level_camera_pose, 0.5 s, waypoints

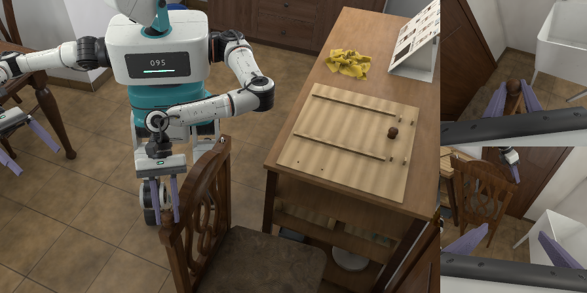R -557 845 761, 68 53 -50, -42 -27 -87, 128. L -164 886 575, 9 73 -68, -99 0 -13, 36. Base. Camera 1880, -2 73 69, 100 3 0
R361711440568553450458473413128 L459721394509573432401500487036 B500500500

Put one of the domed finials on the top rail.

L459722394509573432401500487058
